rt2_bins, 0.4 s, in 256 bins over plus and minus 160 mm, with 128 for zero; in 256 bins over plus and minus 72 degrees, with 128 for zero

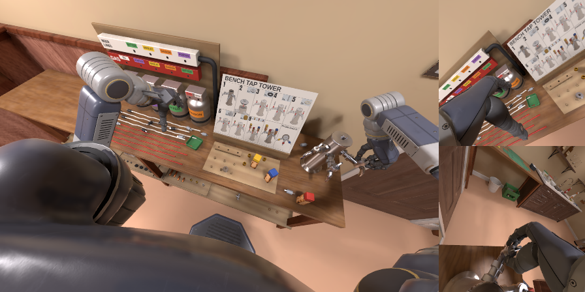R 521 -415 1000, 1 0 -100, -48 -88 0, 21, tips 13 28 124, 24 63 125, 6 65 125, -10 43 56, -22 42 51. L 382 296 1130, 0 0 -100, -100 0 0, 96, tips 15 12 123, 21 -106 124, 4 -106 125, -13 -107 122, -28 -104 102. Base. Camera 99 24 1504, 50 18 -85, 33 -94 0

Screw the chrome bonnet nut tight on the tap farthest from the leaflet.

0 128 128 128 128 128 128 189 121 106 135 129 138 131 128 139 132 128 128 128 128 128 128 128 128 128 128 128 128 0 128 128 128 128 128 128 128 128 128 128 128 128 128 128 128 128 128 128
